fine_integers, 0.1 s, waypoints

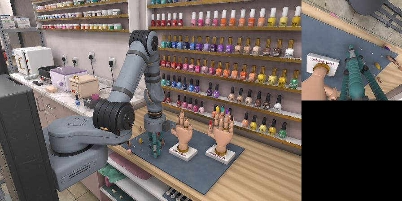R 422 -47 26, 0 0 -100, -92 40 0, 16. Base. Camera -187 -622 620, 67 65 -36, 69 -72 -2
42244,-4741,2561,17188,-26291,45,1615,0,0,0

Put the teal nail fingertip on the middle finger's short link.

42244,-4741,5561,18991,-25028,46,998,3,15,0
